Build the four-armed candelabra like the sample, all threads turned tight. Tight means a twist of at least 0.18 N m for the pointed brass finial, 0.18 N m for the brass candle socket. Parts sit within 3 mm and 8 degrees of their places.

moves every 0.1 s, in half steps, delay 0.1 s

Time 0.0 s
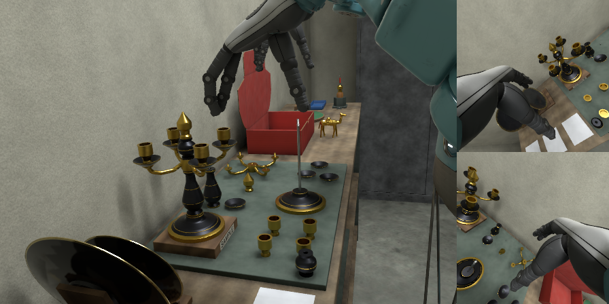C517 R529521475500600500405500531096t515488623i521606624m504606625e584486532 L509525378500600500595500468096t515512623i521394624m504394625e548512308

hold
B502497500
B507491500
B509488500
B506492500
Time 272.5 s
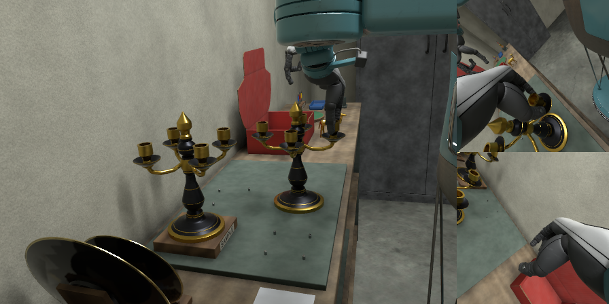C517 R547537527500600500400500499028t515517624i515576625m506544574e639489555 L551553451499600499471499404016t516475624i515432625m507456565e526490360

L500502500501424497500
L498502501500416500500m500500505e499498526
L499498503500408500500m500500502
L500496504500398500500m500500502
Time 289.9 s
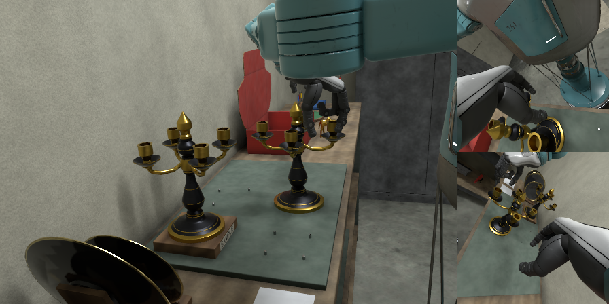C517 R543539506500600500438500422027t515518624i515575625m506544574e621488553 L541551433500600500409500458027t516483624i516424625m506456574e526503354

R496504474500462500500 L467506459500462500500
R496504474500460500500 L467506459500462500500
R494504474500460500500 L466508457500462500500
R494504474500462500500 L466506457500462500500
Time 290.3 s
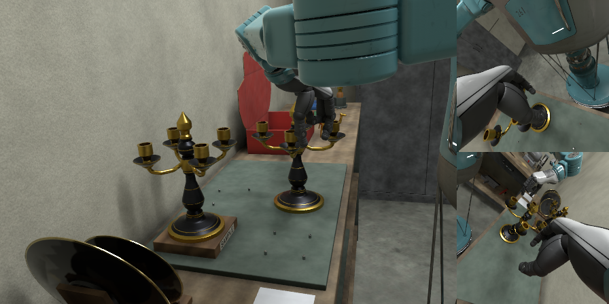C517 R542540501500600500459500409027t515518624i515575625m506544574e615489551 L535552425500600500422500437027t516483624i516424625m506456574e529504343

R496504474502462499500e459496482 L466506457500462500500e525494443
R496504474500462500500 L466504457500462500500e527490442
R496502472500462500500 L468504455500462500500
R496504474500462500500 L468504455499460498500
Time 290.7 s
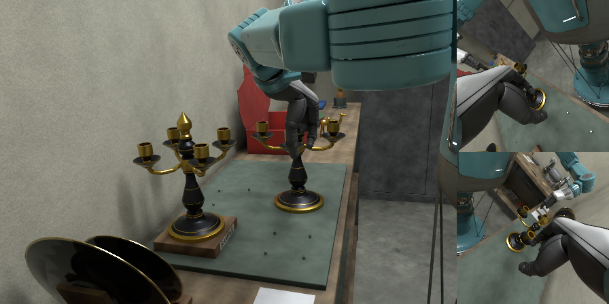C517 R541541495500600500490500400027t515518624i515575625m506544574e603489547 L527553415500600500446500416027t516483624i516424625m506456574e536503328

R494504474500460500500 L468502457500460500500
R496504474500460500500e457498472 L470502456500462500500
R496504474500462500500 L469504454500462500500
R496506474500462500500 L468504455498462501500
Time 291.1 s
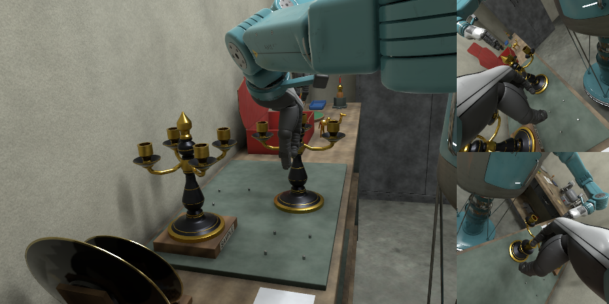C517 R540541489500600500520500402027t515518624i515575625m506544574e594490541 L520553405500600500473500404027t516483624i516424625m506456574e543502318

R496506474502462499500 L470504456498462501500
R494504474500462500500 L468500457500462500500
R496504474500462500500 L470502456500462500500
R496504474500462500500 L472502460500464500500
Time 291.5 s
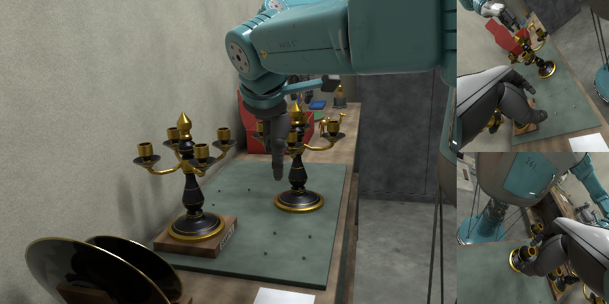C517 R539542484500600500543500410027t515518624i515575625m506544574e588491536 L514554397500600500498500400027t516483624i516424625m506456574e548501312

R494504474500460500500e463498461 L476502466500474500500
R496506474500460500500e465498460 L481500473500486500500
R496504474501464502500e465502460 L488500481500494500500
R495504476501466502500e470500460
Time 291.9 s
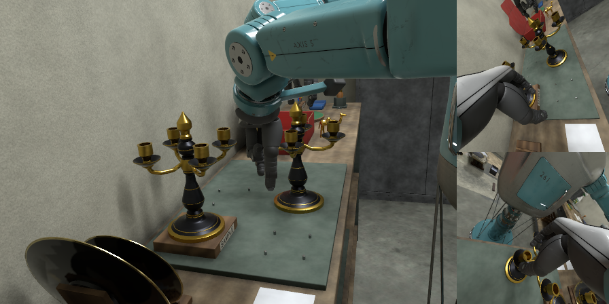C517 R538543478500600500570500429027t515518624i515575625m506544574e579492526 L509554389501600500518500402027t516483624i516424625m506456574e553501307

R497504482500476500500
R499502492500488500500
L498500501
hold
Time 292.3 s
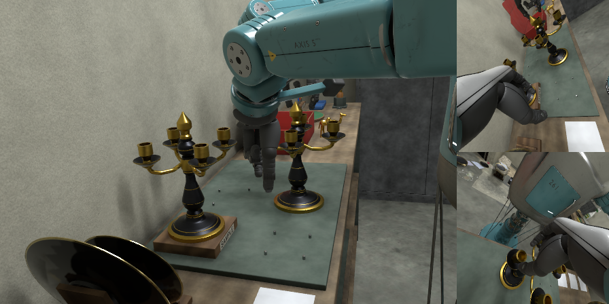C517 R538544475500600500580500440027t515518624i515575625m506544574e576492522 L509555388501600500518500402027t516483624i516424625m506456574e553501307

hold
R500510500
R501526502
R501534502
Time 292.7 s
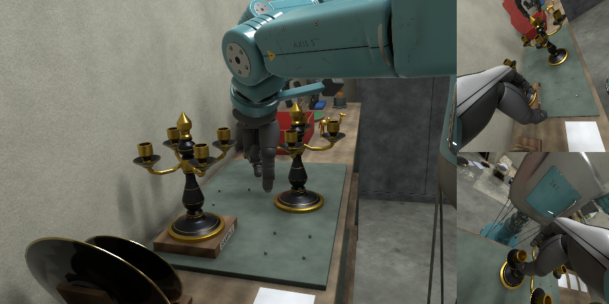C517 R538545475500600500580500440027t515518624i515575625m506544574e576493522 L509554388501600500518500402027t516483624i516424625m506456574e553501307

R501532502
R500526500
R500522500
R500512500
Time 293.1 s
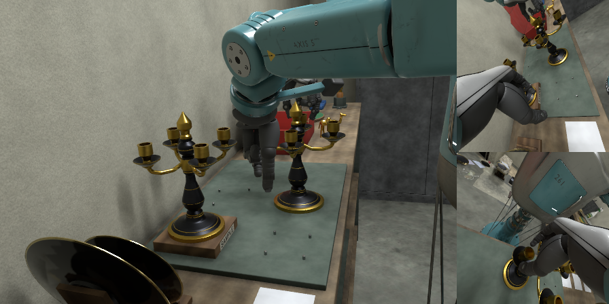C517 R538552475500600500580500440027t515518624i515575625m506544574e576496522 L509554388501600500518500402027t516483624i516424625m506456574e553501307

R500506500
hold
R500500500
hold
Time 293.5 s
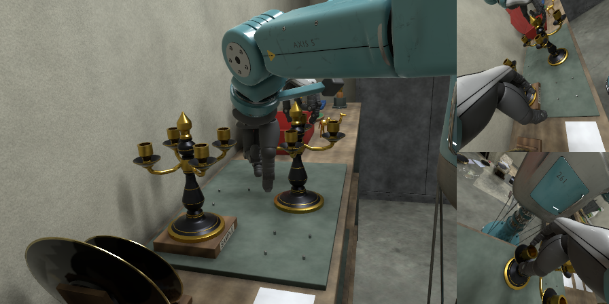C517 R538553475500600500580500440027t515518624i515575625m506544574e576497522 L509554388501600500518500402027t516483624i516424625m506456574e553501307

Lt499501500i500498500m500500501
Lt499508501i501490501m500499513
Lt500518501i503481501m498485536
Lt500525499i505475499m498453547
Lt500521497i504483498m498442534
Li503490498m500455513
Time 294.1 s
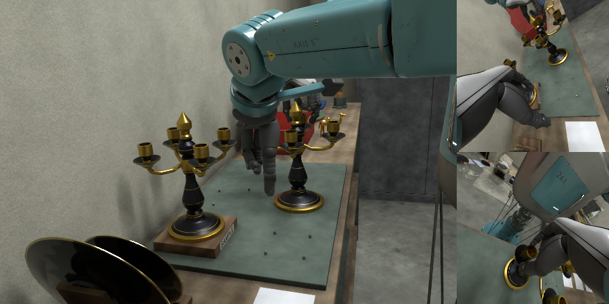C517 R538553475500600500580500440027t515518624i515575625m506544574e576497522 L509554388501600500518500402075t515504625i519400626m504428621e553501307

Lm501478501
Lt500502500
hold
Lt500489502i500505502m500504500
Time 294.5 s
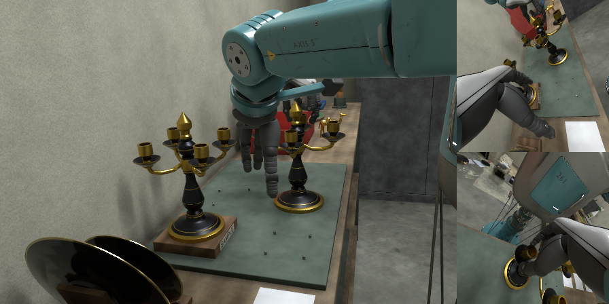C517 R538553475500600500580500440027t515518624i515575625m506544574e576497522 L509554388501600500518500402096t515512623i521394624m504394626e553501307

L500500500500498500500t500490501
Lt500493501i500505501m500504500
Lt500496500i500504500m500504500
Lt500495500i500504500m500504500
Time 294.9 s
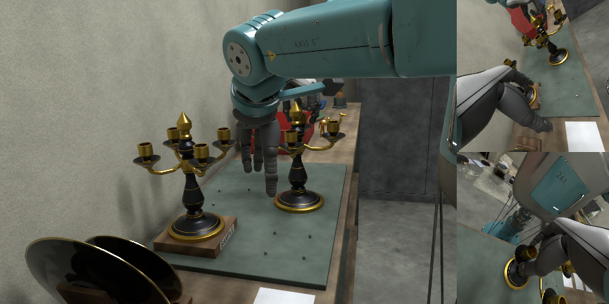C517 R538553475500600500580500440027t515518624i515575625m506544574e576497522 L509554388501600500519500402088t515502624i521400626m504399626e553501307

L500500500501498502500t500496500i500503500m500504500
Lt500496500i500504500m500504500
L500498500500498500500t500496500m500505500
Lt500496500i500503500m500505500
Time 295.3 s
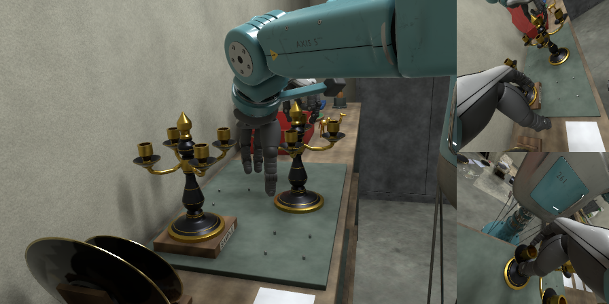C517 R538553475500600500580500440027t515518624i515575625m506544574e576497522 L509554388500600500520500402077t515497625i521406626m505404626e554501307

Lt500496500i500503500m500505500
L508508510t500496500i500503500m500505500
L520520524500504500500t500496500i500503500m500505500
L532534539505502502500t500496500i500503500m500505500
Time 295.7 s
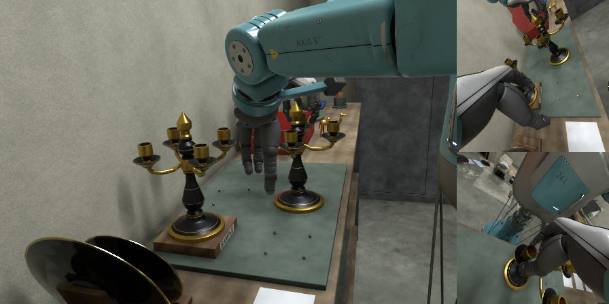C517 R538553475500600500580500440027t515518624i515575625m506544574e576497522 L510555390500600500520500402068t515492625i521409626m505411626e553502308

L544544552517498504500t500496500i500503500m500505500
L550548558527494509500t500496500i500503500m500505500
L553550561534492510500t500497500i500503500m500505500
L550548558534492510500t500497500i500503500m500505500
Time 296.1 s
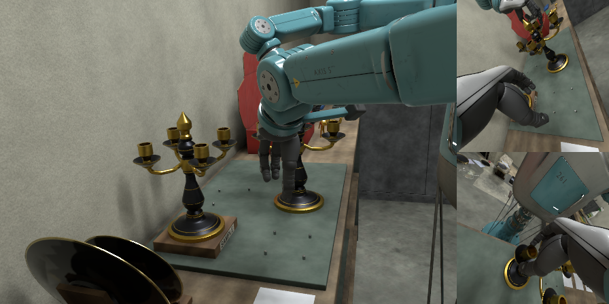C517 R538553475500600500580500440027t515518624i515575625m506544574e576497522 L519565401495599514522514403058t515488625i521413626m505417626e554506307

L545542551531492507500t500497500i500504500m499505500
L544538547528494506500t500497500i500504500m499505500
L541536546526494507500t500497500i500504500m500505500
L538534543527494509500t500496500i500504500m500506500
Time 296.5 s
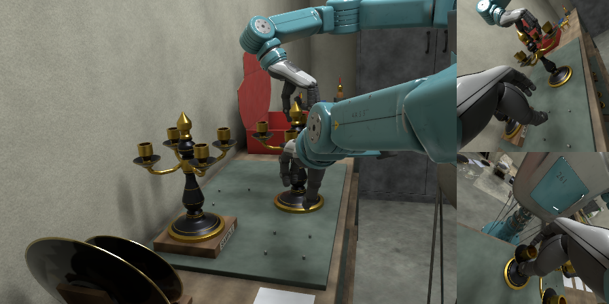C517 R538553475500600500580500440027t515518624i515575625m506544574e576497522 L527572412490594532525534409050t515485625i521417626m504422626e555513308

L535534542527494509500i500504500m500506500
L535538542524494508500t500496500i500505500m500506500e551598515
L538540543524494508500t500496500i500505500m500506500e564604520
L535536540524494506500t500496500i500506500m500506500
